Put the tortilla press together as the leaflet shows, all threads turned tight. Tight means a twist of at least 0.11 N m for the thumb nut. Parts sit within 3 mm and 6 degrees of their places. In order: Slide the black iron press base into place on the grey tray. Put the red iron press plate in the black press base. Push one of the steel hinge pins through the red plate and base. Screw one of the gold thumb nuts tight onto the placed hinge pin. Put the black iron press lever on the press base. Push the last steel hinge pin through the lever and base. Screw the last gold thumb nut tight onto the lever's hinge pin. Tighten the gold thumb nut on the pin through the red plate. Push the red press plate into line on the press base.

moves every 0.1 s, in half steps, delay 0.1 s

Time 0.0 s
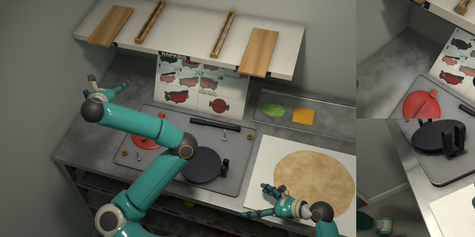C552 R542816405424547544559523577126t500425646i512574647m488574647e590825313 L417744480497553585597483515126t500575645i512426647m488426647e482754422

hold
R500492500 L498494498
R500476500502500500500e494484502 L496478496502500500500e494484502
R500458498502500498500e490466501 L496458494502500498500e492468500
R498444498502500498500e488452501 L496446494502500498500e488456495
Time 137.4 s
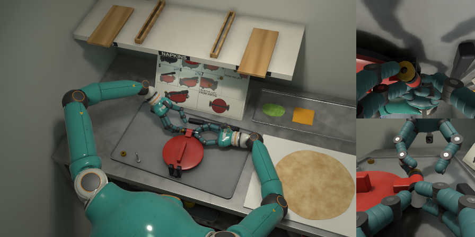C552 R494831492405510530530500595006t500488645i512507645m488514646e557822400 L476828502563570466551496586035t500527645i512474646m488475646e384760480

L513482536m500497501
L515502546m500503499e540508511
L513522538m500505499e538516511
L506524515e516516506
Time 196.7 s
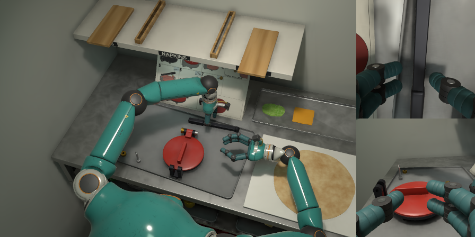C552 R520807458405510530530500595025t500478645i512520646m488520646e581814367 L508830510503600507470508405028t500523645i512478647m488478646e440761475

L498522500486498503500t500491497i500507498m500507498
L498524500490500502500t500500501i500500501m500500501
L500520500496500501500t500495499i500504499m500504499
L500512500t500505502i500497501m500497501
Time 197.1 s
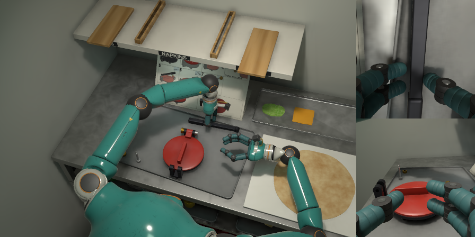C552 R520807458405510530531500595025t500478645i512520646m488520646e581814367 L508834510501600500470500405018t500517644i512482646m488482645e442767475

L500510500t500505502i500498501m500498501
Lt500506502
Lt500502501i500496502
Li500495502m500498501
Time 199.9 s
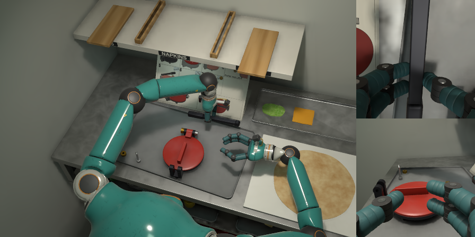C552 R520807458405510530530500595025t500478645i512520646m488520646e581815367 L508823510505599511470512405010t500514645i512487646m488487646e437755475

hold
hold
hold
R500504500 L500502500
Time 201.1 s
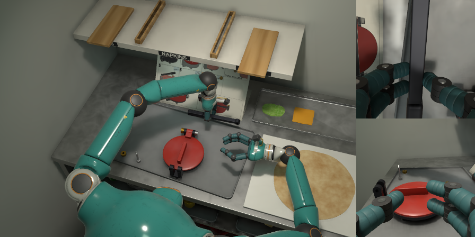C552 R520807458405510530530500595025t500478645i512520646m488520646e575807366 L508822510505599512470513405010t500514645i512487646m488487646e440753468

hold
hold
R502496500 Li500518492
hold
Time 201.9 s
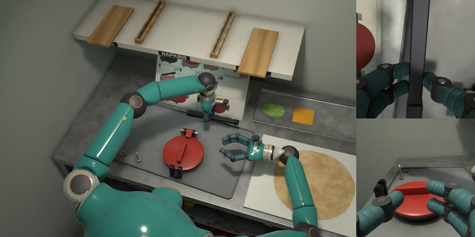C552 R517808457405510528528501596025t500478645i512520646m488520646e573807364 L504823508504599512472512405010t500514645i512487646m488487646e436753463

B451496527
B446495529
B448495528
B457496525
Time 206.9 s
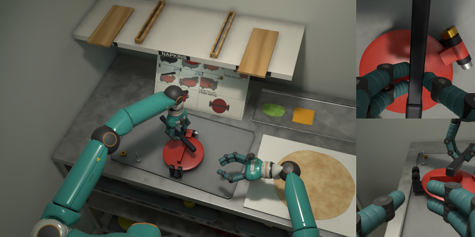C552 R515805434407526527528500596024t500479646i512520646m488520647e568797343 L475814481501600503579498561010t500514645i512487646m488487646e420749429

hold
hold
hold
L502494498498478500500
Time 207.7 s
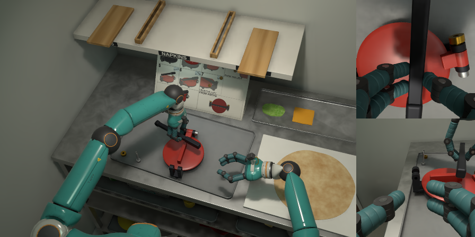C552 R515805434407526527528500596024t500479646i512520646m488520647e568797343 L475813480502600501552498585010t500514645i512487646m488487646e420749428

L502492496496448500500
L504492496496448500500
L502490496496448500500
L501490494496448500500
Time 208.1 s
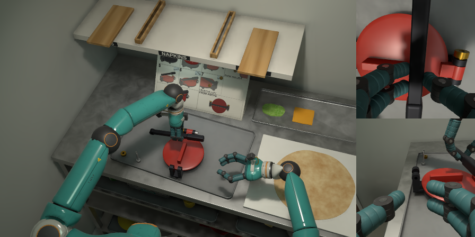C552 R515805434407526527528500596024t500479646i512520646m488520647e568797343 L476812479503600499515501599010t500514645i512487646m488487646e421748428

L499490494496448500500
L501492494496450500500
L502492496496450500500
L503492494496448500500
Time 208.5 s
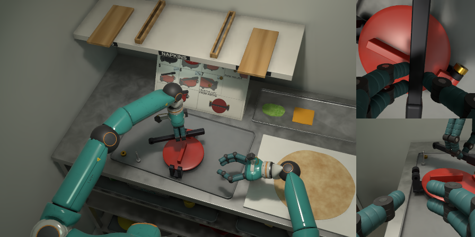C552 R515805434407526527528500596024t500479646i512520646m488520647e568797343 L476811478504600497476504597010t500514645i512487646m488487646e421747428

L503490494496448500500
L502490496496448502500
L502492496496448502500
L503492494496448502500
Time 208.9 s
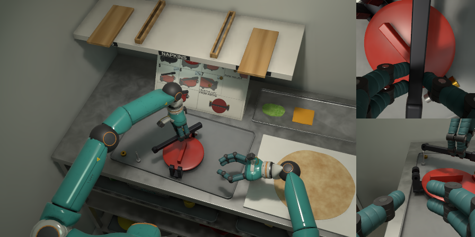C552 R515805434407526527528500596024t500479646i512520646m488520647e568797343 L477809477506600496440507580010t500514645i512487646m488487646e420745427

L501490494496450502500
L503490494494450501500
L501492494494450501500
L501498494496454502500
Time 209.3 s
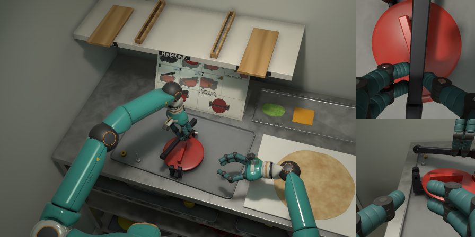C552 R515805434407526527528500596024t500479646i512520646m488520647e568797343 L478808476507600494414509551010t500514645i512487646m488487646e420743427

L502504496498462502500
L502512496498472502500
L500516496498482500500
L500514498498492500500
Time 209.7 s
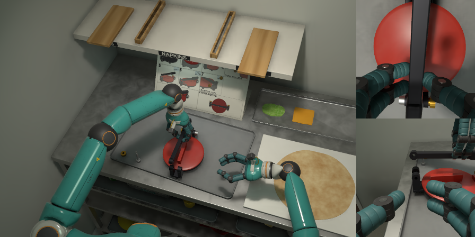C552 R515805434407526527528500596024t500479646i512520646m488520647e568797343 L478811475508600495405509530010t500514645i512487646m488487646e420743427

L500510500500498500500
hold
hold
hold
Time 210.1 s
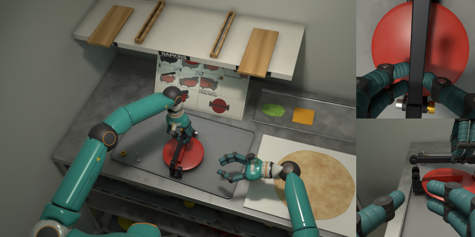C552 R515805434407526527528500596024t500479646i512520646m488520647e568797343 L478813475508600495405509529010t500514645i512487646m488487646e420744427

L500498500502500502500
L502502502504498504500
L506504501507498507500
L506504501507498507500
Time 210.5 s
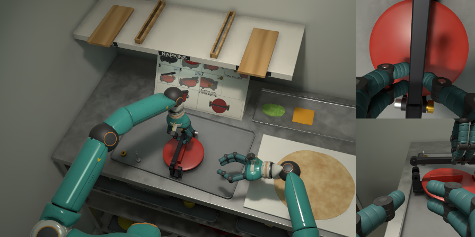C552 R515805434407526527528500596024t500479646i512520646m488520647e568797343 L478814475505600498404505528010t500514645i512487646m488487646e422744426

L504502500507498507500e508508497
L502500502
L502498500502500502500
hold
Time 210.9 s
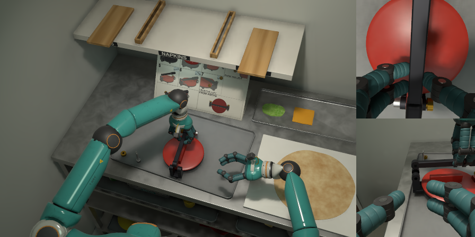C552 R515805434407526527528500596024t500479646i512520646m488520647e568797343 L479815476501600501404501528010t500514645i512487646m488487646e423746426

L500496500
hold
hold
hold
L500502498
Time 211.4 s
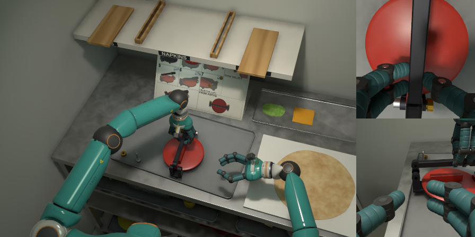C552 R515805434407526527528500596024t500479646i512520646m488520647e568797343 L479815476501600501404501528010t500514645i512487646m488487646e423746426

L502506498500498500500
L500510498
L500512498
L500514498
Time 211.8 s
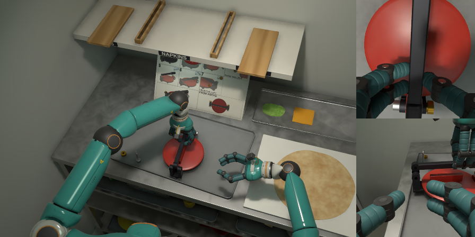C552 R515805434407526527528500596024t500479646i512520646m488520647e568797343 L479817475501600501404501527010t500514645i512487646m488487646e423747426

L500514500
L500512500
L500506500
L500500500
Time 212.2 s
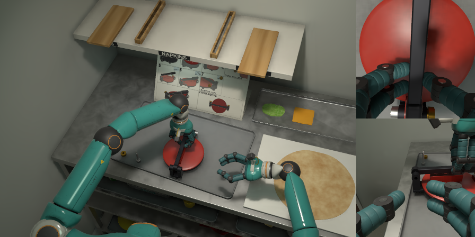C552 R515805434407526527528500596024t500479646i512520646m488520647e568797343 L479820475501600501404501527010t500514645i512487646m488487646e423748427

hold
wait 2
L502498498
L502500498502502502500
hold
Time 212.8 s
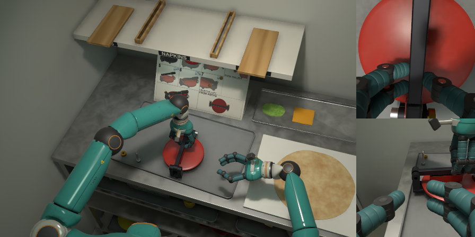C552 R515805434407526527528500596024t500479646i512520646m488520647e568797343 L479821475501600501404500527010t500514645i512487646m488487646e424748426

L500500500
L500502500
L500504500
hold
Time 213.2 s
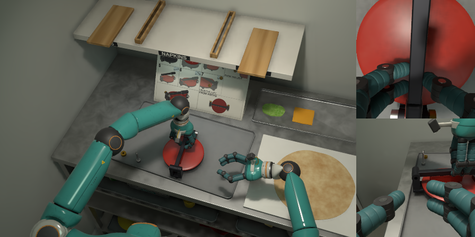C552 R515805434407526527528500596024t500479646i512520646m488520647e568797343 L479822475500600502404500528010t500514645i512487646m488487646e424749426

hold
L500502498t500483493i500515494m500514495
Lt500494498i500505498m500505498
Lt500501500i500499500m500499500
Lt500502500i500498500m500498500
L500502500t500503500i500497500m500497500
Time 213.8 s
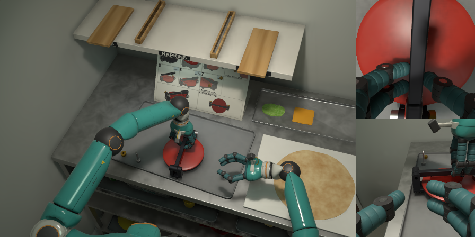C552 R515805434407526527528500596024t500479646i512520646m488520647e568797343 L479822475501600502404500528014t500517646i512486646m488486647e424749426

Lt500504500i500496500m500496500
Lt500507499i500493500m500493500
Lt500505500
hold
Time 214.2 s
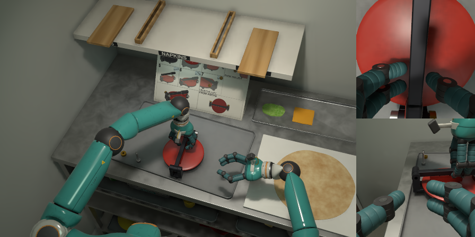C552 R515805434407526527528500596024t500479646i512520646m488520647e568797343 L479822475500600502404500528025t500522645i512480646m488480647e424749426

hold
hold
L500494500
L500488500
L500476500
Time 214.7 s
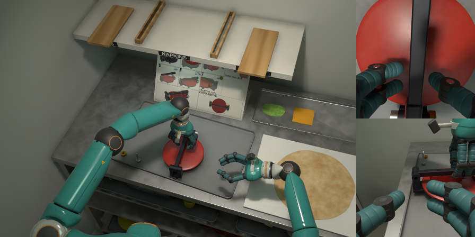C552 R515805434407526527528500596024t500479646i512520646m488520647e568797343 L479821475500600502404500528028t500523646i512478646m488478647e424748426

L500466500
L500454500
L500448500
L500454500
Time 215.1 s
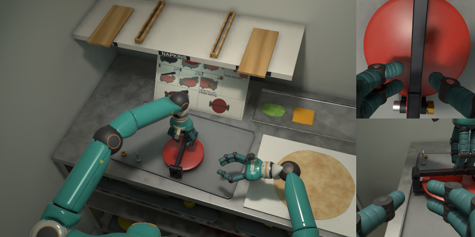C552 R515805434407526527528500596024t500479646i512520646m488520647e568797343 L479813475501600502404500528028t500523646i512478646m488478647e423744425

L500468500
L500484500
L500494500
hold
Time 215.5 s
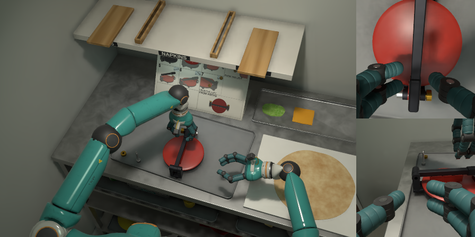C552 R515805434407526527528500596024t500479646i512520646m488520647e568797343 L479807475501600502404500528028t500523646i512478646m488478647e423742425

hold
Li500499500
Lt500507502i500492502m500492502
Lt500522504i500478504m500476504
Lt500538503i500459503m500463503
Lt500542499i500457499m500456498
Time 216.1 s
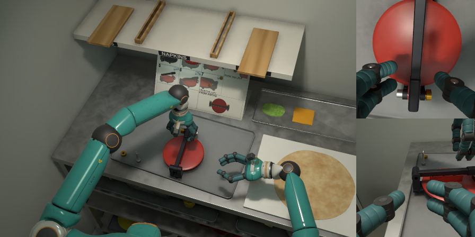C552 R515805434407526527528500596024t500479646i512520646m488520647e568797343 L479807475501600502404500528066t500542650i512459651m488459651e423742425

Lt500533496i500470497
Lt500518496i500483496m500481496
Lt500509497
hold
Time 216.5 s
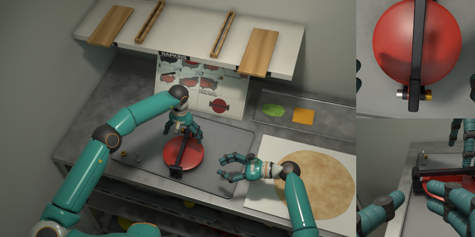C552 R515805434407526527528500596024t500479646i512520646m488520647e568797343 L479807475500600502404500528126t500574646i512428647m488427647e423742425

L500498500t500501499i500498499
L500490500
L500478502498500498500t500495500i500503500m500504500
L500472504495496490500t500488500i500512500m500512500
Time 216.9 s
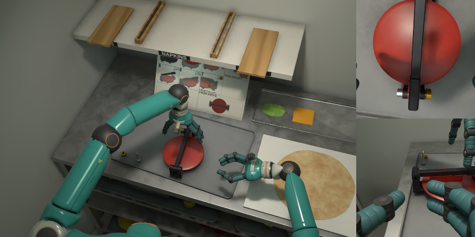C552 R515805434407526528528500596024t500479646i512520646m488520647e568797343 L479805475501600501404501528126t500574645i512427647m488427647e423742424

L498474502490494481500t500488500
L494482505485490469500t500490499i500511499m500510499
L493492507482484458500t500493499i500510499m500510499
L491504509477480450500t500494500i500511500m500511500
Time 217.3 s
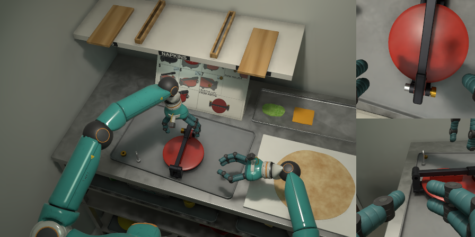C552 R515805434407526528528500596024t500479646i512520646m488520647e568797343 L479801476523597492405525519102t500560645i512442647m488441647e412740429

L491512507476478446500t500495500i500512500m500512500
L490518505476474446500t500494500i500513498m500512499
L488514505476472446500t500493500i500512494m500512495
L488514503478470446500t500492500i500513489m500512490
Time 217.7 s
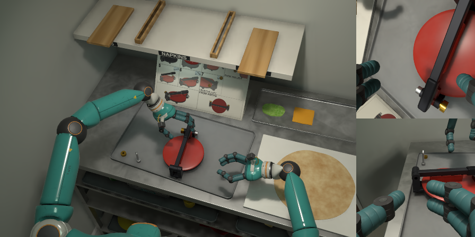C552 R515805434407526528528500596024t500479646i512520646m488520647e568797343 L478804477562577484422562495080t500553645i512457645m488456645e388746436

L486516501479466448500t500491500i500513486m500513485
L484516500477464450500t500491496i500511489m500511488
L482516498477462452500t500491493i500510494m500510493
L478516496475460454500t500491489i500509498m500510498
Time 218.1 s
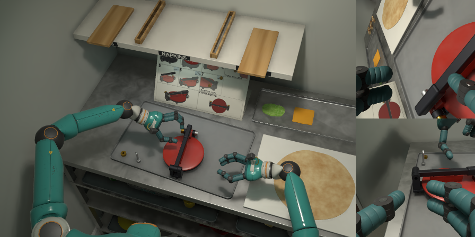C552 R515805434407526528528500596024t500479646i512520646m488520647e568797343 L475807477589545494456583465054t500542642i512471631m488470631e366760436

L473514495474458458500t500488487i500505499m500506499
L469514491470458463500t500489491i500505500m500505500
L465514488468460463500t500491495m500503500
L458514484466462465500t500494498
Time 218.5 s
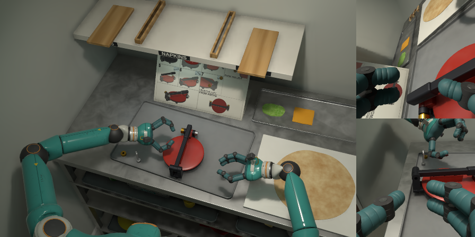C552 R515805434407526528528500596024t500479646i512520646m488520647e568797343 L469809476597517517496579439035t500529630i512478631m488477631e349780430

L450514483464462467500t500495499
L444514480462464468500t500496500
L437516478459466470500t500495499i500502499m500502499
L427516475457466470500t500499500i500501500m500501500
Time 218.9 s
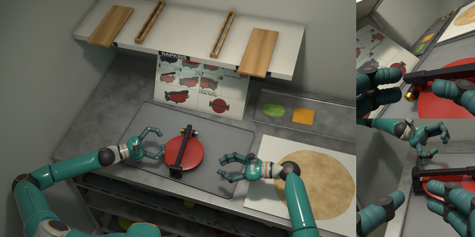C552 R515805434407526528528500596024t500479646i512520646m488520647e568797343 L456812472592504540532555422028t500524629i512479631m488479631e336806413

L419518472457466470500t500497499i500503499m500503499
L410522469457466472500t500499500i500499500m500499500e475600372
L408524469457466474500i500499500m500499500
L417532472462470480500t500500501
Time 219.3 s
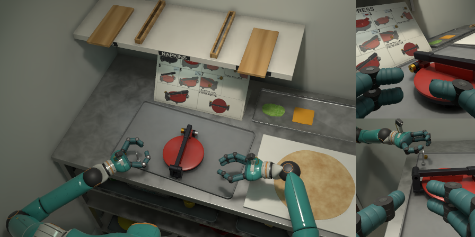C552 R515805434407526527528500596024t500479646i512520646m488520647e568797343 L437817466579503561560518422025t500522629i512480630m488480630e329827386

L435536478472478485500
L460542486483486490500
L479542494491492495500
L492534499496496498500
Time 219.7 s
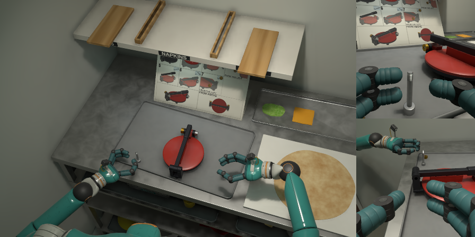C552 R515805434407526528528500596024t500479646i512520646m488520647e568797343 L426826462572507570570501428026t500522630i512479630m488479630e329833371

L498524500
L500512500
hold
hold
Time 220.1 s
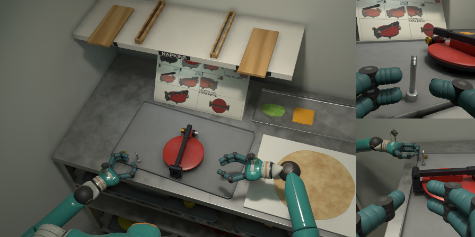C552 R515805434407526528528500596024t500479646i512520646m488520647e568797343 L426829462571507570570500429026t500522630i512479630m488479630e329834370

hold
hold
hold
L502500502
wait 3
L498504502t500494500i500505500m500505500
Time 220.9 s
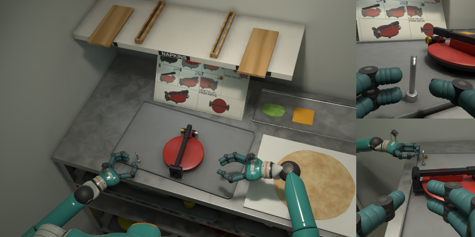C552 R515805434407526527528500596024t500479646i512520646m488520647e568797343 L426829463571507570570500429026t500522630i512479630m488479630e330834370

L499510506500500498500
L503516512
L510518517t500500499i500501500m500501500
L514512521t500499498i500501499m500501499
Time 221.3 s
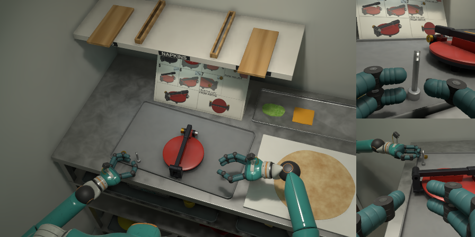C552 R515805434407526527528500596024t500479646i512520646m488520647e568797343 L427832465571507570570499428016t500517630i512483630m488483630e331835372

L516508520t500502500i500501500m500500501
L516504516t500499500i500502500m500502500
L513502513t500499501
L509500507t500498500i500501500
